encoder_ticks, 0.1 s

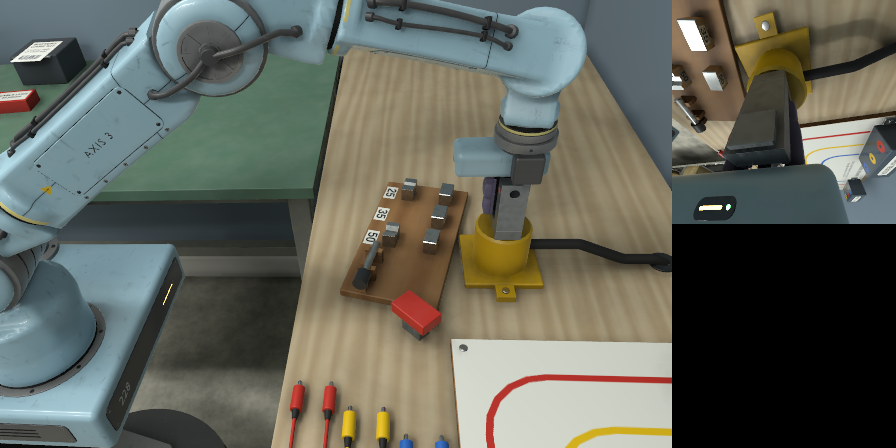R joints -9 49 3 60 -27 85 78, 700 119 924, 0 0 -100, 100 -1 0, 27. Torso joints 438. Base. Camera 561 -437 1365, -12 76 -64, 99 9 -9
1946,2610,2087,2725,1738,3013,2933,27,438,0,0,2048

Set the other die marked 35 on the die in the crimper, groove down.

1945,2604,2085,2714,1733,3034,2923,27,438,0,0,2048
